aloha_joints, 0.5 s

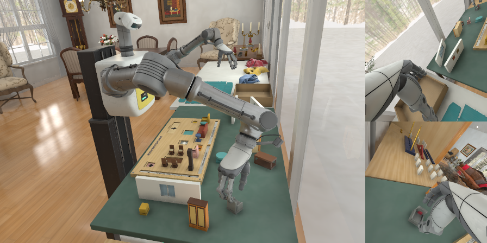R joints 96 64 -122 67 -82 90 -40, 610 -504 70, 0 0 -100, -58 -81 0, 49, tips 13 18 134, 26 83 135, 7 83 135, -11 44 71. L joints -6 81 34 115 99 -83 -8, 474 540 236, 0 0 -100, -87 50 0, 104, tips 9 10 133, 25 -112 135, 7 -113 135, -11 -113 131. Torso joints 638. Base. Camera 645 -1125 596, -26 87 -41, 96 25 -8
[-0.098, 1.414, 0.593, 2.003, 1.727, -1.445, -0.135, 1.00, 0.009, 0.010, 0.133, 0.025, -0.112, 0.135, 0.007, -0.113, 0.135, -0.011, -0.113, 0.131, 1.668, 1.113, -2.125, 1.161, -1.429, 1.576, -0.704, 0.47, 0.013, 0.018, 0.134, 0.026, 0.083, 0.135, 0.007, 0.083, 0.135, -0.011, 0.044, 0.071, 0.638, 0.000, 0.000, 0.000]

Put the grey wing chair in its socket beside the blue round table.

[-0.098, 1.414, 0.594, 2.004, 1.727, -1.446, -0.135, 1.00, 0.009, 0.010, 0.133, 0.025, -0.112, 0.135, 0.007, -0.113, 0.135, -0.011, -0.113, 0.131, 1.592, 1.078, -2.117, 1.132, -1.437, 1.518, -0.681, 0.47, 0.014, 0.018, 0.134, 0.026, 0.083, 0.135, 0.007, 0.084, 0.135, -0.011, 0.044, 0.071, 0.638, 0.000, 0.000, 0.001]
